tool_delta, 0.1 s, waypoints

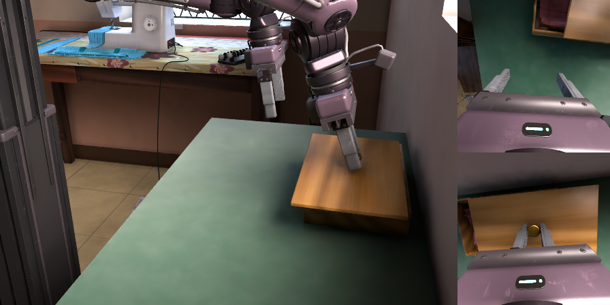R 199 335 730, 33 94 -10, -27 0 -96, 25. L 92 317 961, 17 99 -4, -25 0 -97, 100. Base. Camera 428, 0 41 91, 100 1 0

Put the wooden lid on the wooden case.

R499458503501500498475 L500500500500500500500 B500500500
